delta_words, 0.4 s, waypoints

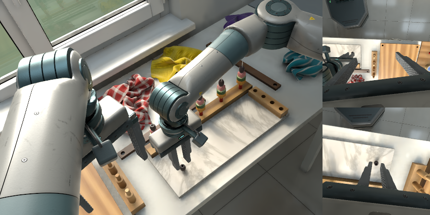R -52 718 405, 0 100 0, -82 0 -57, 27. L -162 479 245, 0 100 0, -70 0 -71, 128. Camera 780, -12 76 64, 99 15 0

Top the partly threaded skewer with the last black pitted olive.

R down 25 L right 0
